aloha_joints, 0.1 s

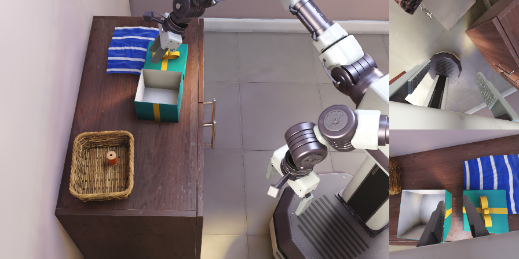R joints -6 112 9 85 -65 8 -61, 481 -649 928, 47 -21 -86, -42 -91 0, 38. L joints 153 -7 -134 95 -27 58 -159, 444 -43 985, 0 0 -100, 0 -100 0, 104. Torso joints 529. Camera 883 216 1975, -30 -45 -84, -84 54 1
[2.678, -0.124, -2.340, 1.662, -0.477, 1.011, -2.775, 1.00, -0.109, 1.950, 0.153, 1.480, -1.132, 0.137, -1.064, 0.36, 0.529]

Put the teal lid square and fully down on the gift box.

[2.678, -0.125, -2.340, 1.663, -0.478, 1.010, -2.776, 1.00, 0.114, 1.882, 0.011, 1.437, -1.236, 0.097, -1.158, 0.36, 0.529]
